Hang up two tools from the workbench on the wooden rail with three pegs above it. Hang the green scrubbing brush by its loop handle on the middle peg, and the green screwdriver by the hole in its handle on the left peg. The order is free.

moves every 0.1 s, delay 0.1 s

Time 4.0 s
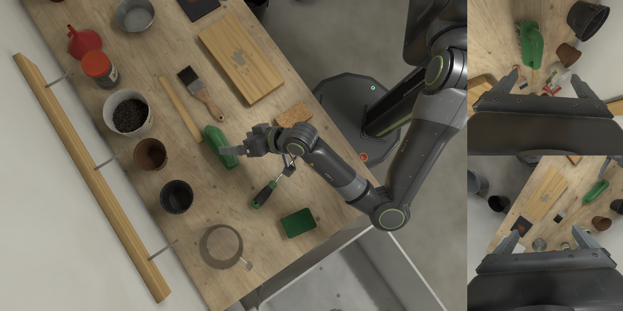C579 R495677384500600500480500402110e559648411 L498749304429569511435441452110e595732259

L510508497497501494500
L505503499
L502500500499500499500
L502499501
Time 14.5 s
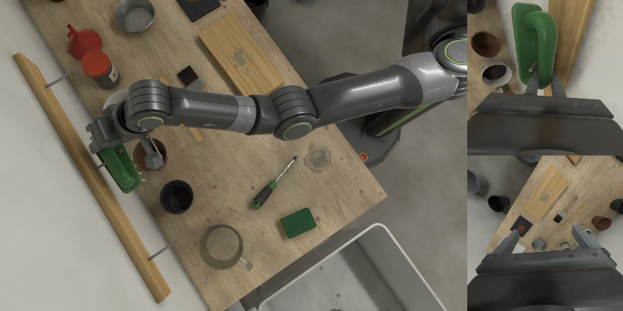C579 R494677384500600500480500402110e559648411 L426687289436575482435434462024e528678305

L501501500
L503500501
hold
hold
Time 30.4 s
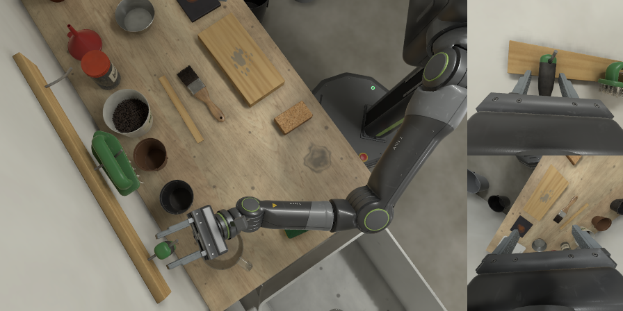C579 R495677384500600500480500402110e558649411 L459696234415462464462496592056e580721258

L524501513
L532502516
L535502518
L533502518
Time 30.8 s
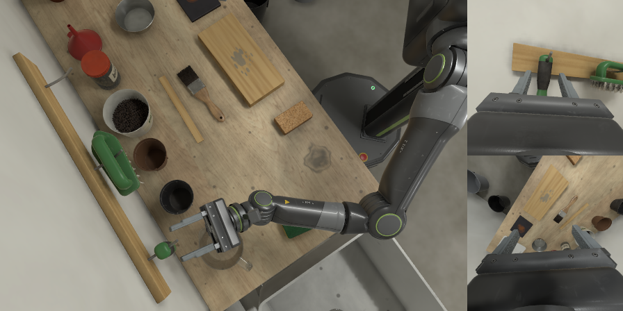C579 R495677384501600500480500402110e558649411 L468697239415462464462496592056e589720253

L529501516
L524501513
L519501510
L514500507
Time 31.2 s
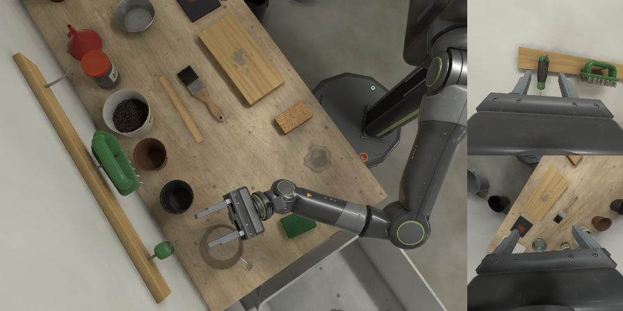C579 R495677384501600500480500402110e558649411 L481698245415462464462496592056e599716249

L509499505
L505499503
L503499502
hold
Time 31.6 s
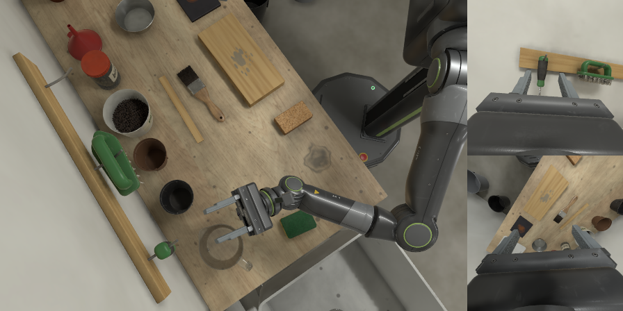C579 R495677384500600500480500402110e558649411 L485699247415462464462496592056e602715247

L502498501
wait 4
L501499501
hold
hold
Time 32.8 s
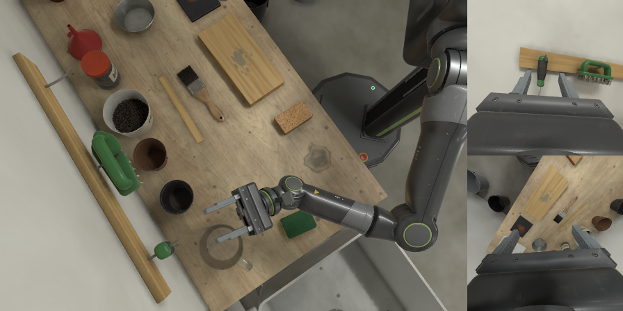C579 R495677384500600500480500402110e558649411 L485699247415462464462496592056e602715247

hold
hold
hold
hold
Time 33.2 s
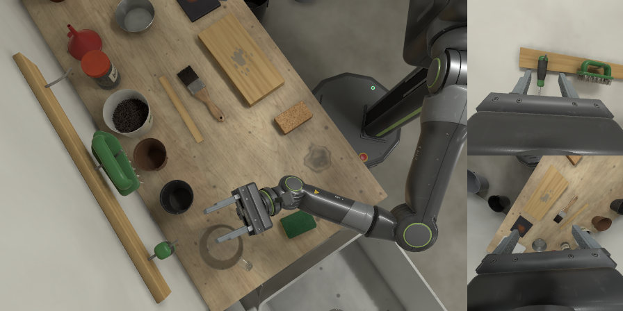C579 R495677384500600500480500402110e558649411 L485699247415462464462496592056e602715247

done
